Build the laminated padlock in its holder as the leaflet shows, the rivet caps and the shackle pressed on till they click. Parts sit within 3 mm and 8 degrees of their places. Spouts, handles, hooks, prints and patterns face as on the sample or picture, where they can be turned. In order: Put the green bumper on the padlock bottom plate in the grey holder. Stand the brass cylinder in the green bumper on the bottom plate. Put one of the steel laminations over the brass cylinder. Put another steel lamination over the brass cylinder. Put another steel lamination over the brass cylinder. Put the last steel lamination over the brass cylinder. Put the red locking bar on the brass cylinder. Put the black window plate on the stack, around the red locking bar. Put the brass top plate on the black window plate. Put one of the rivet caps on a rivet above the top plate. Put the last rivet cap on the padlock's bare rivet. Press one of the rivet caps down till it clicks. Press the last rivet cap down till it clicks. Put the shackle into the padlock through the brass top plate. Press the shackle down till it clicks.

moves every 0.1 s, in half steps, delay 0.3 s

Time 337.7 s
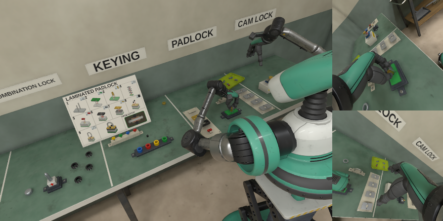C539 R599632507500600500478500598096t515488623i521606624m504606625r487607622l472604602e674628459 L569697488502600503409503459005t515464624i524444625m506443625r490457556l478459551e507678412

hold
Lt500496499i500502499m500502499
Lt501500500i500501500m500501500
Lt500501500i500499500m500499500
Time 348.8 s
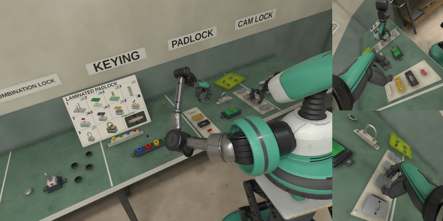C539 R612703508500600500459500591032t515524624i524571625m506571625r490540564l479539557e698649447 L527669479500600500409500459019t515470624i524436626m506436625r490460566l478461559e490665404

Rl500500498
Rr500501497l500501498
hold
hold
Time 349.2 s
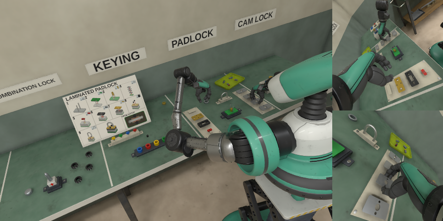C539 R612703508500600500459500591031t515524624i524571625m506571625r490540560l479540554e698649447 L526669479500600500409500459019t515470624i524436626m506436625r490460566l478461559e490665403

Rr500501498l500501498
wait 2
R500488500r499501499
R500474500
R498452498
R495436495
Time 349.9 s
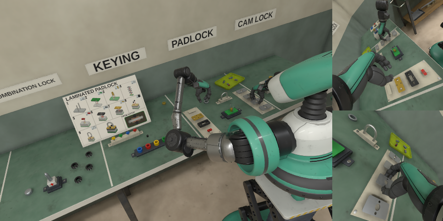C539 R612703508500600500459500591031t515524624i523570625m506570625r490542556l478541551e698649447 L526669479500600500409500459019t515470624i524436626m506436625r490460566l478461559e490665403

R477426489e488472512
R454428479e473472522
R428450468e453482532
R409474459e436494537
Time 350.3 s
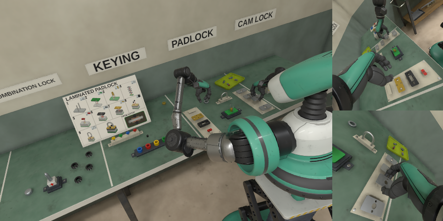C539 R611694508500600500459500591031t515524624i523570625m506570625r490542556l478541551e698647447 L527669479500600500409500459019t515470624i524436626m506436625r490460566l478461559e490665403

R401490456e428498538
R405498456e425500534
R415500460e427500528
R424498465
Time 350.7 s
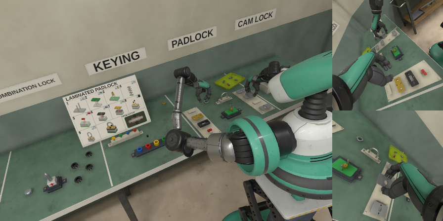C539 R598683502500600500459500591031t515524624i523570625m506570625r490542556l478541551e689643453 L527669479500600500409500459019t515470624i524436626m506436625r490460566l478461559e490665403

R439500471
R454502479
R474508486500500498500
R491510495
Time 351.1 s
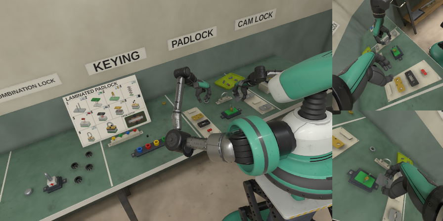C539 R579683494500600500459500591031t515524624i523570625m506570625r490542556l478541551e674643459 L526669479500600500409500459019t515470624i524436626m506436625r490460566l478461559e490665404

R498506498
R500502500
hold
hold
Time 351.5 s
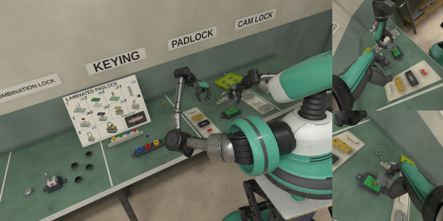C539 R573685491501600500459501591031t515524624i523570625m506570625r490542556l478541551e668643461 L526669479500600500409500459019t515470624i524436626m506436625r490460566l478461559e490665404

hold
R493504495502500502500
R487508490
R482512487
R482512487500502502500
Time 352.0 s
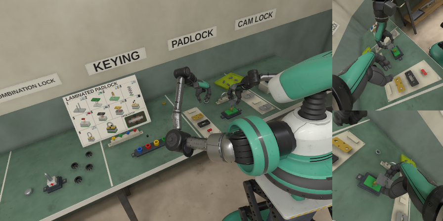C539 R573685491501600500459501591031t515524624i523570625m506570625r490542556l478541551e668644461 L526669479500600500409500459019t515470624i524436626m506436625r490460566l478461559e490665403

R487512492
R495512495
R500510500
R502510500
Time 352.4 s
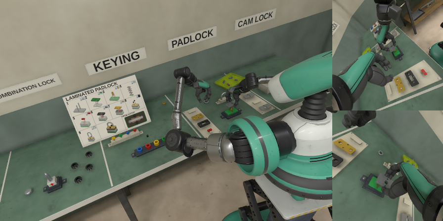C539 R569688488500600500460500591031t515524624i523570625m506570625r490542556l478541551e666645461 L526669479500600500409500459019t515470624i524436626m506436625r490460566l478461559e490665403

R500510500
R500510498
hold
hold
